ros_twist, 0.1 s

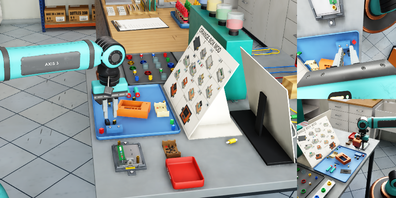R 385 167 79, -1 6 -100, -99 -15 0, 20. Camera 354 -1066 756, 11 89 -45, 99 -12 1

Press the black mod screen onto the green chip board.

twist: {linear: {x: -0.019, y: 0.135, z: -0.017}, angular: {x: 0.09, y: 0.00, z: 0.10}}
gripper: {position: 0.020}
